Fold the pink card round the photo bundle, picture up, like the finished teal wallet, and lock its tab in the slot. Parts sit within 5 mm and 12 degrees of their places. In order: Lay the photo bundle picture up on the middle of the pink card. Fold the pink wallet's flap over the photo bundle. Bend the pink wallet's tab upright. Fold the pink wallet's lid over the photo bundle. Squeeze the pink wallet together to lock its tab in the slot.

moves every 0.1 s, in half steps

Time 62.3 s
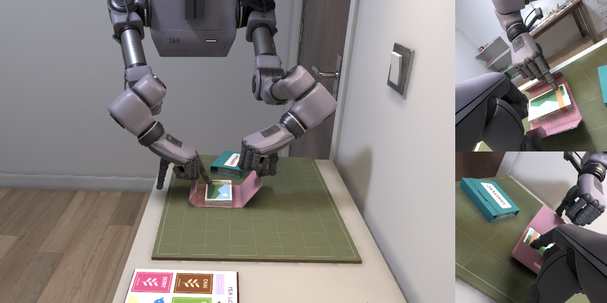C524 R478622479508600499600492501073t515488623i526607624m505544574r489540566l473537559e442591554 L516612473477597493594524526010t515482608i522458563m505457574r489460566l473462560e534580557

L474482505490500538500
Ri500501499 L476488505492500536500
Ri500501499 L474494505492500532500
Ri500501499 L474510501493498522500
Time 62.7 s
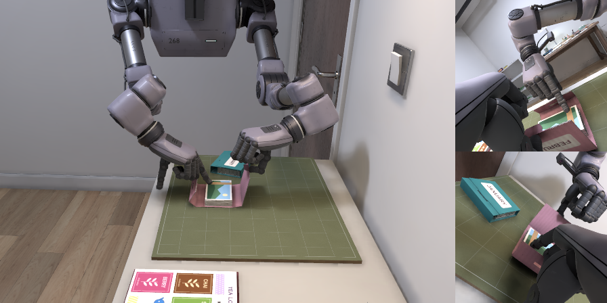C524 R478622479508600499600492501073t515488623i526608623m505544574r489540566l473537559e442591554 L510608474454588488585547523009t515482609i522458563m505457574r489460566l473462560e538584561

L472528499495498514500
L474536499498500510500
L480534501
L484534501500500498500
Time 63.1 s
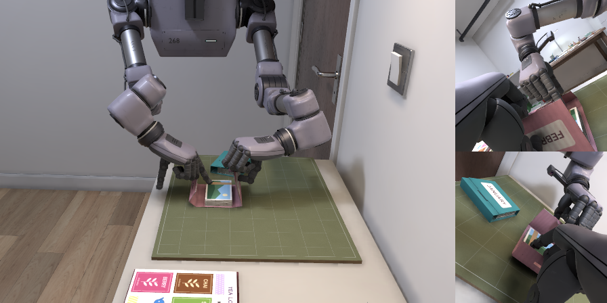C524 R478622479508600499600492501073t515488623i526608623m505544574r489540566l473537559e442591554 L505614473448584485581554522009t515482609i522458563m505457574r489460566l473462560e536586562

Ri500500499 L484532501502500492500
L488528501505500484500
L496524500507500476500
L502522500509500470500
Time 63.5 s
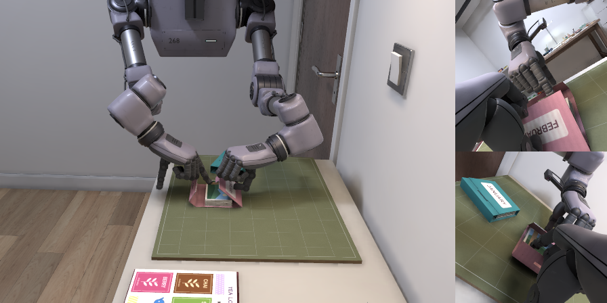C524 R478622479508600499600492501073t515488623i526608623m505544574r489540566l473537559e442591554 L503620473457589488586545524009t516481608i522458563m505457574r489460566l473462560e532585561

L508520500510500468500
L514520503507500474500
L516520503505500480500
L516516503503500488500
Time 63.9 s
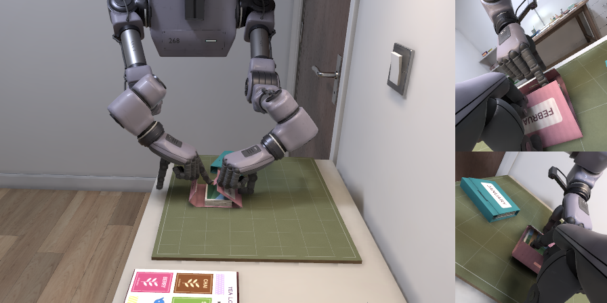C524 R478622479508600499600492501073t515488623i526608623m505544574r489540566l473537559e442591554 L506625473475596493593526526009t516481608i522458563m505456574r489460566l473462560e529582559

Ri500500499 L510512502
L504510502
L496508504
Ri500500499 L492506504
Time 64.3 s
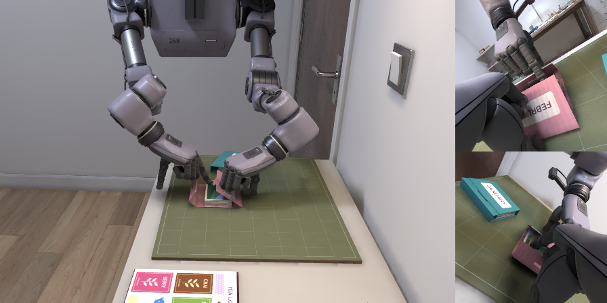C524 R478622479508600499600492501073t515488623i526607624m505544574r489540566l473537559e442591554 L507625473476597493593525526009t516481608i522458563m505457574r489460566l473462560e529582558

L488506503
L490504504500500504500
L490500504498500508500
Ri500501499 L494496504497500516500
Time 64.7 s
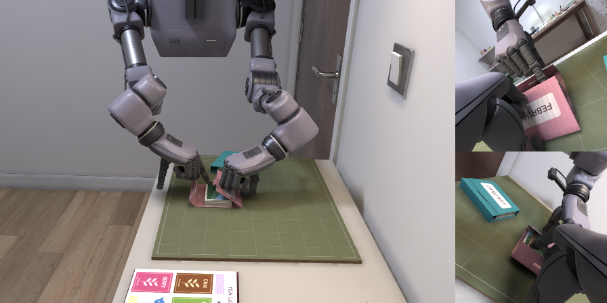C524 R478622479508600499600492501072t515488623i526606624m505544574r489540566l473537559e442591554 L506625473474596492593527526009t515482608i522458563m505457574r489460566l473462560e529583559

Ri500501499 L496492504495500522500
Ri500501499 L498488504493500526500
L496486504493500526500
L494488504493500526500
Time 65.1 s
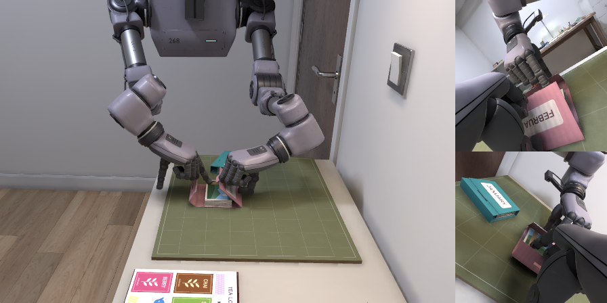C524 R478622479508600499600492501073t515488623i526607624m505544574r489540566l473537559e442591554 L505622473459590488587543524009t515482609i522458563m505457574r489460566l473462560e533585560

L492490504493500526500
L492494504495500522500
L492500502497500516500
L492502502
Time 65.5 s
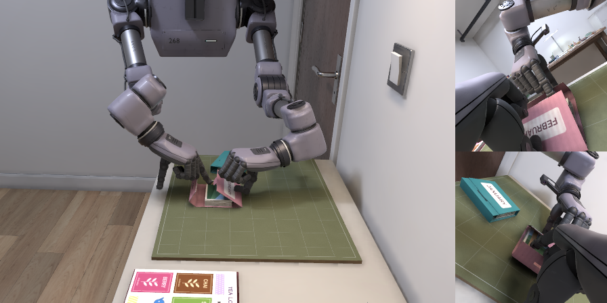C524 R478622479508600499600492501073t515488623i526607624m505544574r489540566l473537559e442591554 L503620473446583485580556522009t515482608i522458563m505457574r489460566l473462560e536586561

L494504502
L500506502500500498500
L506508502
L512508503502500496500
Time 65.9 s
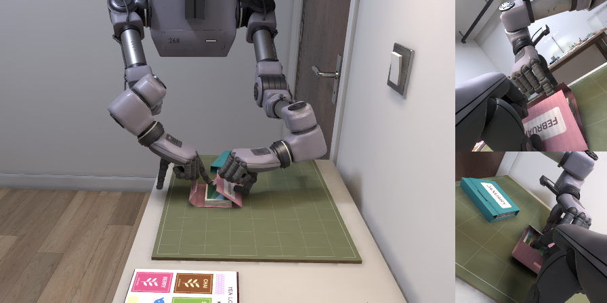C524 R478622479508600499600492501073t515488623i526608624m505544574r489540566l473537559e442591554 L503621473446582485580557522008t516480608i522458563m505457574r489460566l473462560e536586561

L516506503502500496500
hold
L504502502500500498500
hold
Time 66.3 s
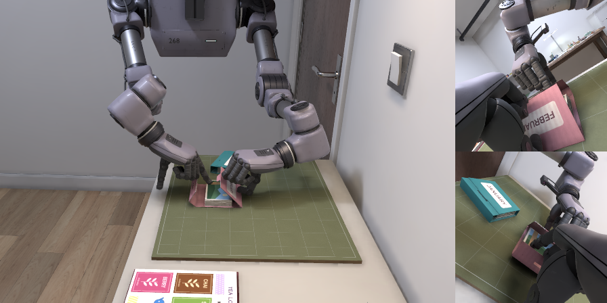C524 R478622479508600499600492501073t515488623i526608623m505544574r489540566l473537559e442591554 L505621473447584486581555522008t516481608i522458563m505457574r489460566l473462560e537585561

hold
L504508502503500488500
Ri500499500 L506514502505500478500
L504516500507500472500
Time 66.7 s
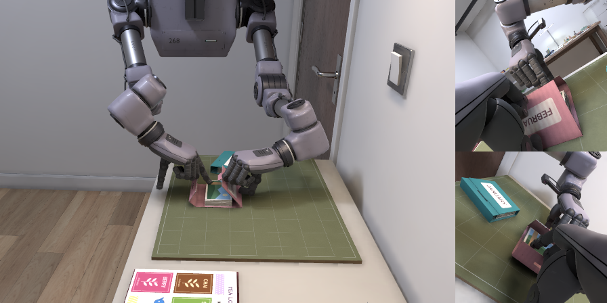C524 R478622479508600499600492501073t515488623i526608623m505544574r489540566l473537559e442591554 L506623473454588487585548523008t516481608i522458563m505457574r489460566l473462560e535585561

L504516500510500468500
L504514500509500470500
L504512502507500476500
L504510502505500484500
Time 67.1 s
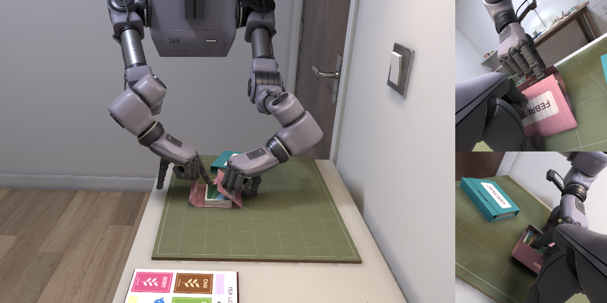C524 R478622479508600499600492501073t515488623i526607624m505544574r489540566l473537559e442591554 L508626473473596493592528526009t516481608i522458563m505457574r489460566l473462560e531583559

L500506502502500490500
hold
hold
L500506502502500496500
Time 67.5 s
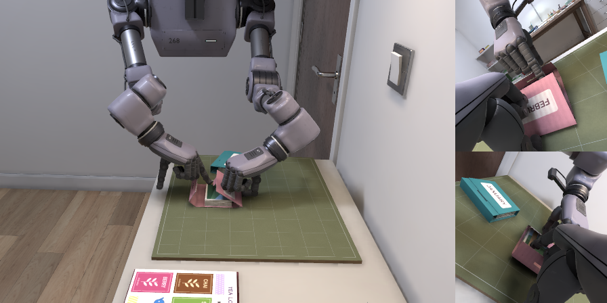C524 R478622479508600499600492501073t515488623i526607624m505544574r489540566l473537559e442591554 L508626473477597493594524526009t516481609i522458563m505457574r489460566l473462560e529582558

L500508502502500492500
L498508504502500490500
L498510504502500490500
Ri500500499
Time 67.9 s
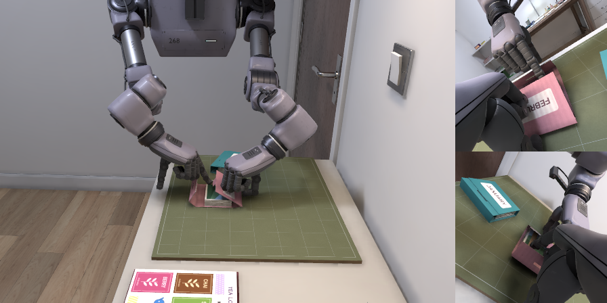C524 R478622479508600499600492501073t515488623i526607624m505544574r489540566l473537559e442591554 L508626473482598494595519526009t516481609i522458563m505457574r489460566l473462560e528581558

hold
hold
L498512506502500502500
Ri500501499 L498512506502500506500
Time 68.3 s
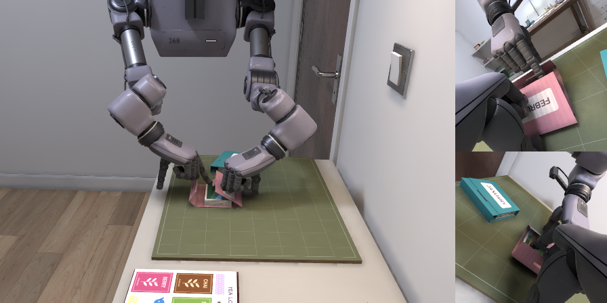C524 R478622479508600499600492501073t515488623i526607624m505544574r489540566l473537559e442591554 L508626473481598494594520526009t516481609i522458563m505457574r489460566l473462560e528581558

L498512506502500508500
L498512506500500506500
Ri500501499 L496512506
Ri500501499 L494510506
